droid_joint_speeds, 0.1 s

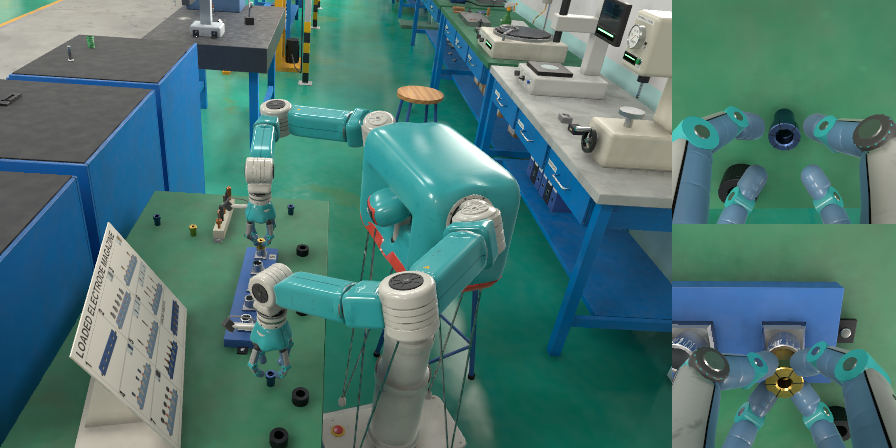R joints 75 56 -75 115 -94 83 47, 403 -192 77, -1 1 -100, -89 -45 1, 15, tips 0 -14 121, 15 0 121, 0 14 122, -14 0 121. L joints 79 60 -85 99 -90 73 -8, 474 261 55, 1 0 -100, 44 -90 1, 37, tips 0 26 123, 25 0 123, 0 -25 123, -26 0 123. Torso joints 460. Base. Camera 672 1128 936, -30 -81 -51, -95 31 7

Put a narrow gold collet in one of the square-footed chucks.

[-0.04, -0.02, -0.03, -0.04, -0.05, -0.04, -0.04, 1.00, 0.000, 0.000, 0.000, 0.000, 0.000, 0.000, 0.000, 0.000, 0.000, 0.000, 0.000, 0.000, -0.04, -0.03, -0.02, -0.01, -0.04, -0.04, 0.01, 0.70, 0.000, 0.000, 0.000, 0.000, 0.000, 0.000, 0.000, 0.000, 0.000, 0.000, 0.000, 0.000, 0.000, 0.000, 0.000, 0.00]
